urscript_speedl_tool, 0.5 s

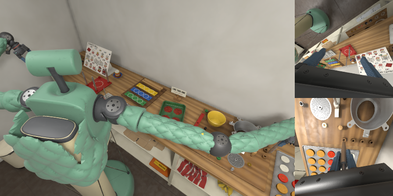R 816 889 496, 0 100 0, 30 0 95, 17. L -971 674 1156, 42 91 5, -12 0 99, 110. Base. Camera 1098, -1 70 71, 100 1 0

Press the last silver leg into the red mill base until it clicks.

speedl(in_tool([0.000, -0.002, -0.003, 0.00, 0.00, 0.00]), a=5) # right
rq_move(254) # right
speedl(in_tool([0.000, 0.000, 0.000, 0.00, 0.00, 0.00]), a=5) # left
rq_move(0) # left
set_base([0.000, 0.000, 0.000])
